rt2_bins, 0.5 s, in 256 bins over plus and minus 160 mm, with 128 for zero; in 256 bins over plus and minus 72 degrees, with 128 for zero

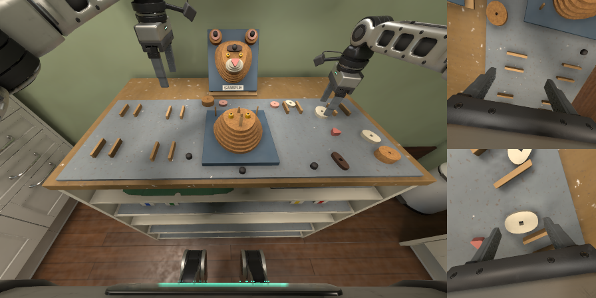R 580 -366 46, 0 0 -100, 96 -27 0, 79. L 560 160 160, 0 0 -100, -100 0 0, 90. Base. Head 0 50. Camera 117 0 352, 64 0 -77, 0 -100 0

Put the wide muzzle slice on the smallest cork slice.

0 128 129 112 128 128 129 165 128 128 128 128 128 128 47 128 128 128 128 128
